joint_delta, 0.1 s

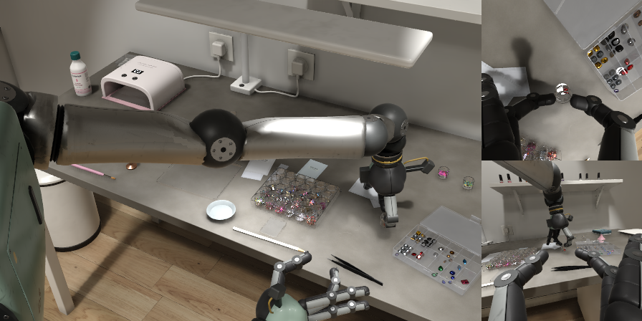R joints 26 20 -83 93 46 -2 119, 554 112 91, 81 56 18, 58 -82 -1, 40, tips 0 -30 145, 23 99 133, 0 28 146, -23 99 133. L joints 69 -1 10 16 34 -79 39, 768 266 23, 8 -6 -99, -25 -97 4, 19, tips 0 21 129, 23 -100 132, 0 -16 131, -23 -100 132. Torso joints 654. Camera 283 -529 860, 17 78 -60, 97 -24 -4

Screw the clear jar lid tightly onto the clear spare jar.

R500500500501500499500501t500499500i500503497m500500500r500503497 L495502495508483495516498t500499499i500498498m500501500r500499498
